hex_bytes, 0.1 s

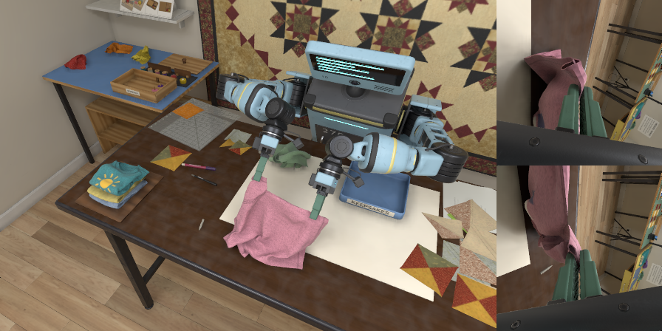R 20 681 690, -34 68 -66, -3 -70 -71, 5. L 183 739 590, -34 70 -63, -35 -72 -60, 4. Base. Camera 900, -1 68 74, 100 1 0

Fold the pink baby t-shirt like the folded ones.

8547A17EB84780C7E6F0A82C79C7F68477FE802F11800800800
